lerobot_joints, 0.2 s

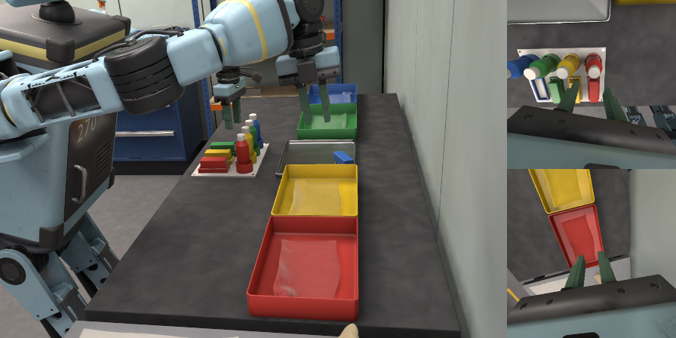R joints 118 17 -85 65 -90 97 -40, 604 -116 320, 13 -1 -99, 99 -4 13, 24. L joints 76 78 -62 130 84 -93 34, 344 354 161, 0 1 -100, -29 -96 0, 44. Torso joints 476. Base. Camera 632 -1043 618, -16 91 -39, 99 13 -8
{"right_j1.pos": 117.6, "right_j2.pos": 16.9, "right_j3.pos": -84.8, "right_j4.pos": 64.7, "right_j5.pos": -90.3, "right_j6.pos": 97.2, "right_j7.pos": -39.9, "right_grip.pos": 22, "left_j1.pos": 76.3, "left_j2.pos": 77.6, "left_j3.pos": -62.0, "left_j4.pos": 129.9, "left_j5.pos": 83.8, "left_j6.pos": -92.8, "left_j7.pos": 33.5, "left_grip.pos": 40, "t1.pos": 476.4, "forward.pos": 0.0, "left.pos": 0.0, "turn_left.pos": 0.0}

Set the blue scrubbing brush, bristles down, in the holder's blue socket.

{"right_j1.pos": 117.5, "right_j2.pos": 16.9, "right_j3.pos": -84.9, "right_j4.pos": 64.6, "right_j5.pos": -90.3, "right_j6.pos": 97.1, "right_j7.pos": -40.0, "right_grip.pos": 22, "left_j1.pos": 77.9, "left_j2.pos": 71.4, "left_j3.pos": -61.5, "left_j4.pos": 121.3, "left_j5.pos": 82.6, "left_j6.pos": -95.7, "left_j7.pos": 21.7, "left_grip.pos": 40, "t1.pos": 476.5, "forward.pos": 0.2, "left.pos": -0.1, "turn_left.pos": 0.0}
